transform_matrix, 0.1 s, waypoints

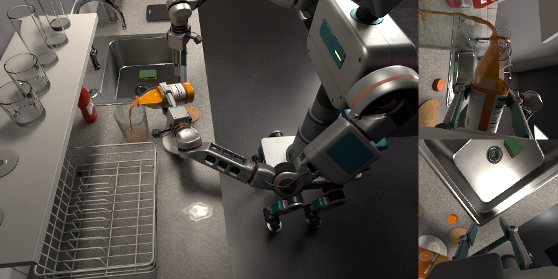R 647 -208 130, 5 1 -100, -40 -91 -3, 60. L 719 -3 165, 34 -94 0, -18 -6 98, 71. Camera 620 825 960, -6 -60 -80, -100 9 0
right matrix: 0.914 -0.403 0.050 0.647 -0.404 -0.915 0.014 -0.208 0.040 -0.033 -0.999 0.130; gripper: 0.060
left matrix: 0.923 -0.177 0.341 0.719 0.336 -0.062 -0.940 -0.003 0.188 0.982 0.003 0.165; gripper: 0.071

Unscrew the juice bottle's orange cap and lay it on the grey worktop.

right matrix: 0.914 -0.402 0.046 0.646 -0.403 -0.915 0.014 -0.208 0.036 -0.031 -0.999 0.130
left matrix: 0.929 -0.144 0.341 0.719 0.337 -0.054 -0.940 -0.002 0.154 0.988 -0.002 0.170; gripper: 0.069
